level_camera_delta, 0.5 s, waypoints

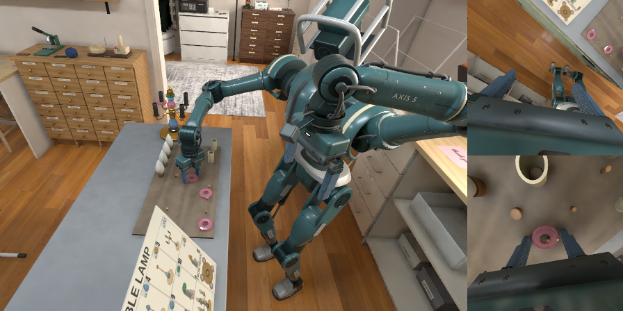R -132 741 790, 0 100 0, 68 0 73, 58. L 170 362 406, 0 100 0, -40 0 92, 110. Base. Camera 763, 3 62 79, 100 -5 0

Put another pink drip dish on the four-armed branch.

R500496500500500500481 B500500500
